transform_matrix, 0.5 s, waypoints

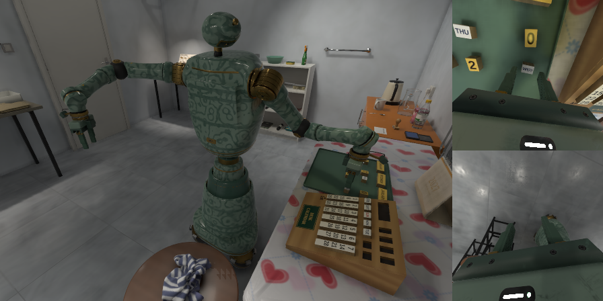R 531 -413 924, 0 0 -100, -81 -58 0, 55. L -9 617 805, 0 0 -100, 100 -6 0, 43. Base. Camera 899 615 1369, -72 -50 -48, -57 82 -1
right matrix: 0.585 -0.811 0.001 0.531 -0.811 -0.585 0.004 -0.413 -0.003 -0.003 -1.000 0.924; gripper: 0.055
left matrix: 0.056 0.998 0.003 -0.009 0.998 -0.056 0.000 0.617 0.000 0.003 -1.000 0.805; gripper: 0.043
base: 0.000 0.000 0.000

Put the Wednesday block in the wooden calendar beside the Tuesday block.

right matrix: 0.585 -0.811 0.000 0.531 -0.811 -0.585 0.004 -0.413 -0.003 -0.003 -1.000 0.924
left matrix: 0.057 0.998 0.004 -0.009 0.998 -0.057 0.003 0.617 0.003 0.003 -1.000 0.777
